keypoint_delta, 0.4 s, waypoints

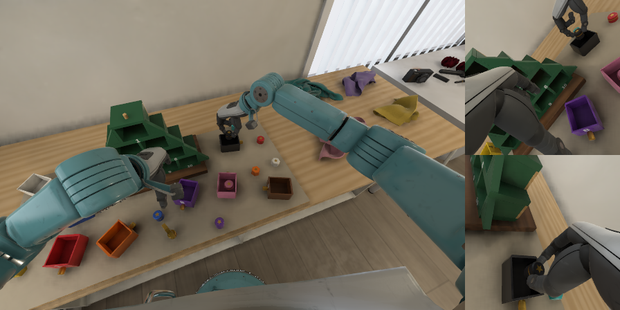R -12 469 439, 0 100 0, -87 0 48, 10, tips 15 29 124, 16 64 125, 7 44 68. L -164 402 216, 0 100 0, 12 0 -99, 72, tips 15 12 123, 15 -106 124, 6 -43 74. Base. Camera 1314, 0 81 59, 100 0 0

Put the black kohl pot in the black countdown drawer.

R501541501490500505508500495t501515496i502485496m500501496 L500500500500500505501500496t500500500i500500500m500500500
